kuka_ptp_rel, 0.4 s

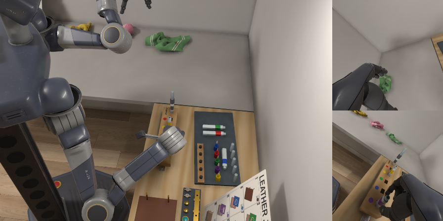R joints 80 42 -68 107 78 -93 -41, 393 -242 90, -6 9 -99, 53 85 5, 15, tips 15 26 125, 15 67 126, 6 43 70, -10 41 61, -22 40 56. L joints -32 100 49 98 -70 -112 -56, 478 262 382, 0 0 -100, -100 0 0, 96, tips 15 12 123, 21 -106 124, 4 -106 125, -13 -107 122, -28 -104 102. Torso joints 510. Base. Camera 97 -908 1041, 28 63 -72, 91 -40 0

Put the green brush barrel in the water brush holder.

R: PTP_REL {A1 -5.78, A2 4.32, A3 3.68, A4 -1.88, A5 1.91, A6 0.49, A7 3.35}
R: GRIP(14.9)
R: SET_middle({middle_x 0.1, middle_y -0.7, middle_z 2.2})
R: SET_ring({ring_x 0.1, ring_y -0.2, ring_z 2.8})
L: PTP_REL {A1 0.02, A2 -0.03, A3 0.05, A4 -0.07, A5 0.04, A6 0.05, A7 0.05}
